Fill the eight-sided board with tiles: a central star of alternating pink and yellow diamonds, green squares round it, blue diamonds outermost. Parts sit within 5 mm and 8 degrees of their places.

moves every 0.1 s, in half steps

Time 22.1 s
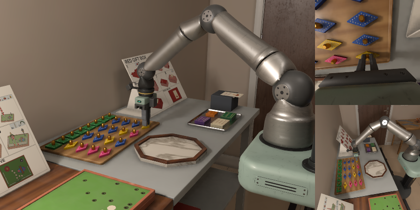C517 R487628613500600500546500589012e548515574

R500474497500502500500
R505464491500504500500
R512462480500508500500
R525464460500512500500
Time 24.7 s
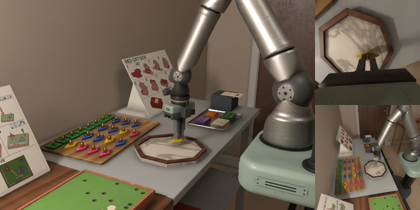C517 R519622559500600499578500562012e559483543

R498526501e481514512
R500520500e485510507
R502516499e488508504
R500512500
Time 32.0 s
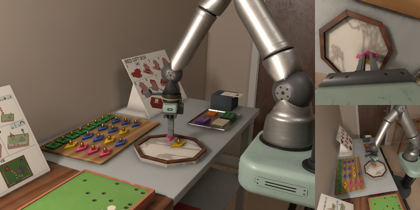C517 R512621563500600500512500599012e559486551

R500526500
R500520500
R502516499
R502512499500498500500
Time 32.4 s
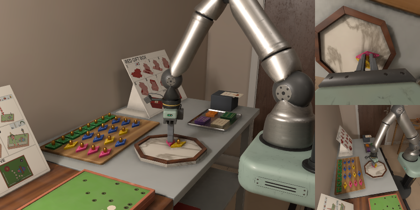C517 R512626563500600500512500599012e556489552

hold
R502502499
hold
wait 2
R500502500500500500514
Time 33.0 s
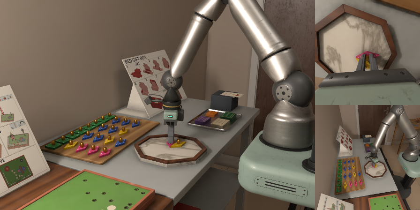C517 R512626563500600500511500599012e556489553

hold
hold
hold
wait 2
R500490500
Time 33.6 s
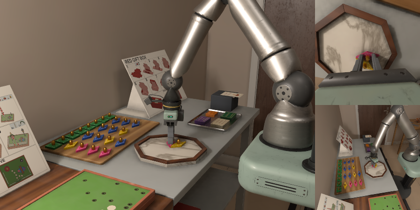C517 R512627563500600500511500599026e556489553

R500482500
R500478500
R498478501
R491472507500504500500
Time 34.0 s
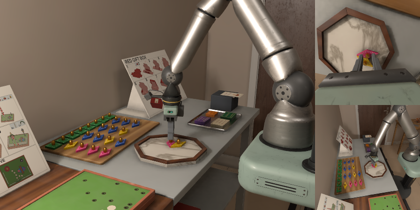C517 R512622563500600500511500599026e559487551

R478470514500506500500
R458482528500510500500
R439494539500512500500
R427500549500512500500e470536533
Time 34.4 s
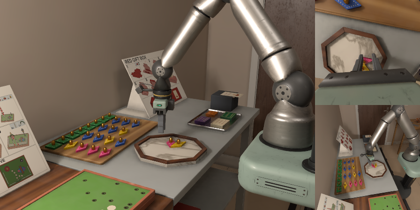C517 R501618570501600500519500598026e557489553

R419500553500512500500
R417502557500512500500
R416502555501512502500
R416500555501512502500
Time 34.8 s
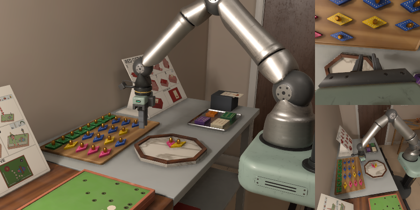C517 R483618582500600500528500596026e549499560

R416500555501512502500
R424500552500512500500
R433502544500512500500
R452514532501510502500
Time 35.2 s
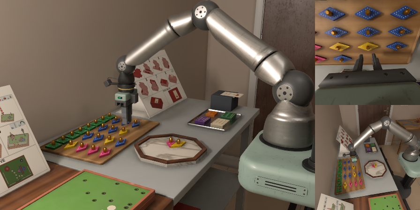C517 R467619592501600500537500593026e539511563

R469524519501508502500
R487516510
R497506502
hold
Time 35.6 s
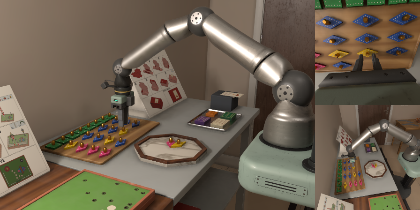C517 R465622594500600500539500592026e536517564

R500500500
hold
hold
R500518500
R500532500
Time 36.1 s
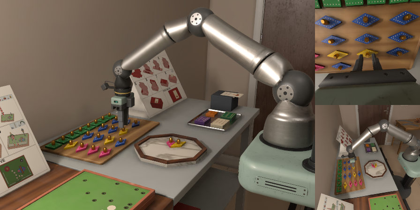C517 R465624594500600500539500592026e536517564

R500532500
R499520498
hold
R500502500
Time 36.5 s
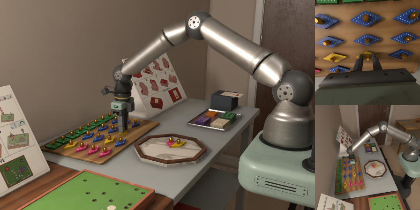C517 R464628594500600500539500592026e534520565

R500500500500500500474
hold
R500500500
hold
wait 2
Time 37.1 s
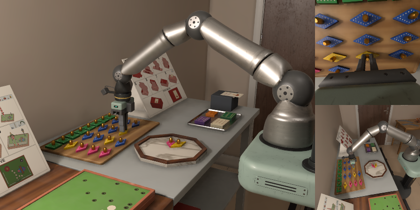C517 R465628594500600500539500592012e534520565

R500488500
R500474500
R506464495500492500500
R513462487500482500500
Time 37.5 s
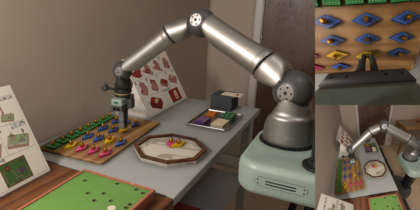C517 R465623594500600500537500593012e536517564

R524464479500474500500
R536470472500468500500
R545482463500466500500e540456499
R548494458500466500500e537462499
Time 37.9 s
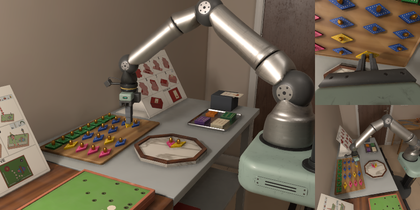C517 R472617587500600501515499599012e543507563

R551500458499466498500
R551500458499466498500
R550500456500466500500
R550500456500466500500
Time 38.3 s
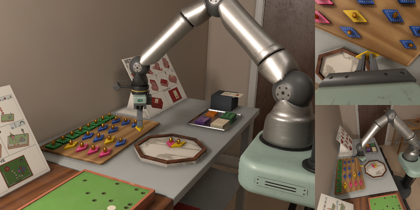C517 R483617578500600501489499599012e550499561

R551500458499466498500
R551500458499466498500
R550500456500466500500
R548500458500466500500
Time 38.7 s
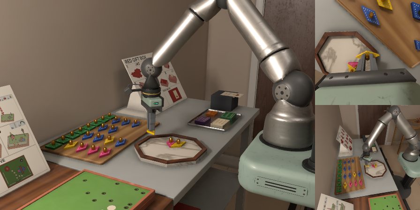C517 R494617569500600501463499593012e556493558

R546500462499466498500
R540502467499466498500
R529512475500472500500
R518520484500478500500
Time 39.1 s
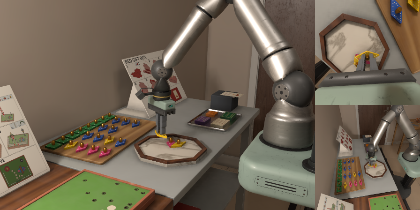C517 R503618561500600501442499581012e560489557

R507516492
R502504499
R500500500
hold
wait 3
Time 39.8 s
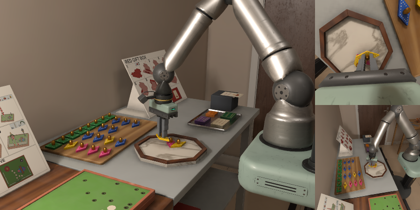C517 R504620560500600500438500578012e560490557

R500512500
R500524500
R500526500
R503520500
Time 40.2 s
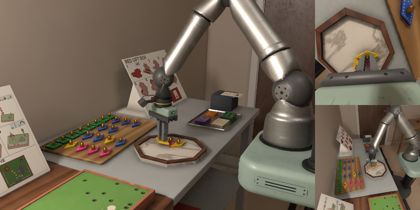C517 R504624560500600500438500579012e557492558

R503516500
R503512500500498500500
R503506500
R500502500
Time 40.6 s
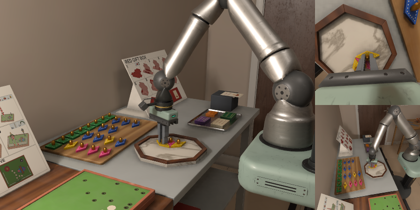C517 R505626560500600500437500578012e556493559

R500502500
hold
hold
R500502500500500500514
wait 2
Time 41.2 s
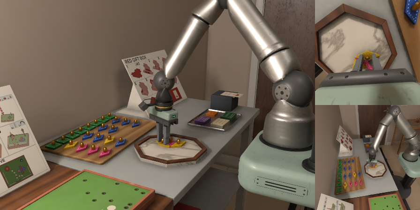C517 R505627560500600500437500578026e556493559

hold
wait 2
R500490500
R500482500
R500480500
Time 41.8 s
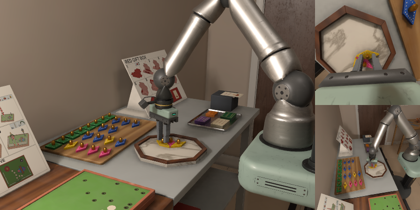C517 R505624560500600500437500578026e557492558

R498478501500502500500
R487472500500508500500
R472470496500516500500
R447482493500526500500
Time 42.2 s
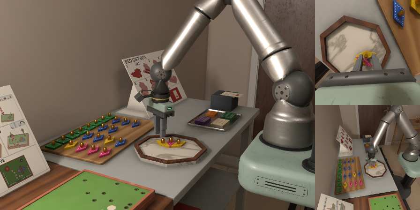C517 R501619560500600500442500582026e559490556

R421494490500532500500
R403500489500534500500e443536499
R393500487500534500500
R392500488500534500500
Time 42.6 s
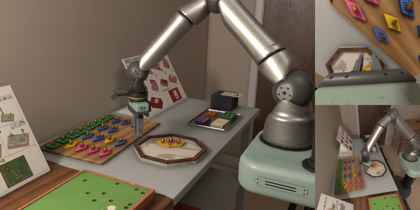C517 R479618557501600500468500595026e547497555

R391502486501534502500
R391500486500534503500
R391500486498532501500
R392500488500532500500
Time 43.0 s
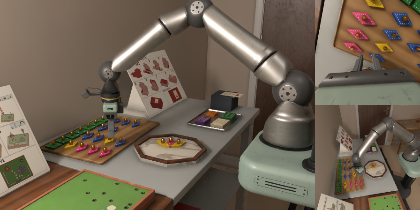C517 R455618554500600499493501600026e532509551

R392500488501534502500
R399500487501534502500
R413502492501532502500
R437514493501528502500
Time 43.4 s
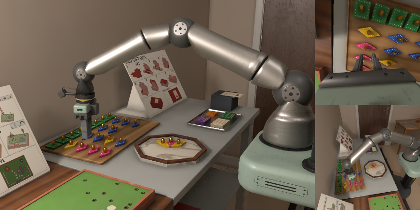C517 R434619552500600500518500598026e519524544

R462522497501522502500
R482516499
hold
R500500500500500500500
hold
